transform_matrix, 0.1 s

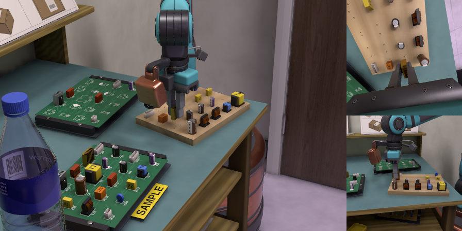R 587 349 905, 0 0 -100, 7 100 0, 15. Camera 1655 1109 1582, -72 -52 -46, -58 82 -2
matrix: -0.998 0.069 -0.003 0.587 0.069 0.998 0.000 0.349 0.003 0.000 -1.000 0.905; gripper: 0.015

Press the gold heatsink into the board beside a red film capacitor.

matrix: -1.000 0.029 -0.004 0.585 0.029 1.000 -0.001 0.305 0.004 -0.001 -1.000 0.922; gripper: 0.000
